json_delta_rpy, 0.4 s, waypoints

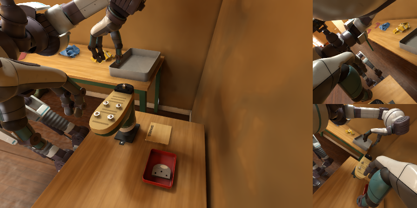R 485 -374 394, -1 0 -100, 16 99 0, 72, tips 21 12 153, 30 105 155, 6 104 154. L 478 -2 389, 1 0 -100, 96 -29 1, 61, tips 22 -18 154, 33 -99 154, 9 -99 155. Camera 699 -570 632, -2 77 -64, 100 6 5

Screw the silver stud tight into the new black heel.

{"done": true}
